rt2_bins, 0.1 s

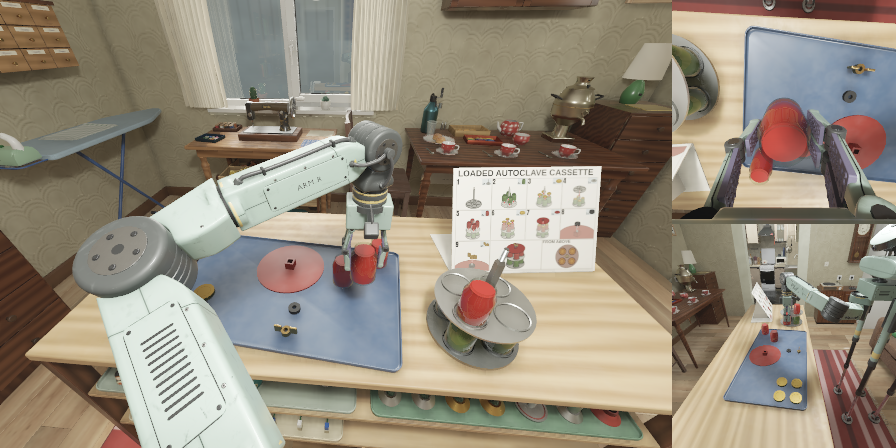R 678 -23 171, 0 1 -100, -3 100 1, 56. Base. Camera 244 6 559, 82 6 -57, 7 -100 0

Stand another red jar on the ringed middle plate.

0 128 106 132 128 128 128 155 128 128 128
